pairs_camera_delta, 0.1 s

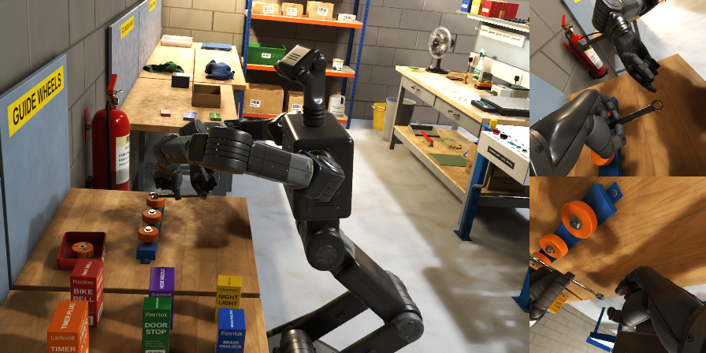R -184 31 1716, 40 42 -82, -9 91 41, 17, tips 15 24 124, 15 70 125, 7 43 73, -10 40 65, -22 40 58. L -263 63 1648, 6 90 43, 35 39 -85, 2, tips 18 -33 107, 19 -56 108, 7 -45 64, -10 -42 57, -22 -41 52. Base. Camera 782, 10 -93 -36

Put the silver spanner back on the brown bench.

R: position x=-3 y=-38 z=+35 rotation rx=-1.3 ry=+4.6 rz=+1.9 grip=-1 thumb thumb_x=+0 thumb_y=+0 thumb_z=+0 index index_x=+0 index_y=+0 index_z=+0 middle middle_x=+0 middle_y=+0 middle_z=+1 ring ring_x=+0 ring_y=+0 ring_z=+1 little little_x=+0 little_y=+0 little_z=+1 | L: position x=-46 y=-8 z=+6 rotation rx=+1.0 ry=-10.2 rz=-3.7 grip=-2 thumb thumb_x=+0 thumb_y=-3 thumb_z=-2 index index_x=+1 index_y=+4 index_z=-2 middle middle_x=+0 middle_y=+0 middle_z=+0 ring ring_x=+0 ring_y=+0 ring_z=+0 little little_x=+1 little_y=+1 little_z=+1 | base forward=+0 left=+0 turn_left=+0.0
